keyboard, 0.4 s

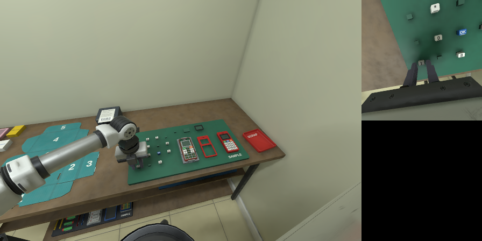R -185 530 316, 0 100 -1, 97 0 23, 23. Base. Camera 568, 0 66 76, 100 0 0

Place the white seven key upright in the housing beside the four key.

> f2 x11
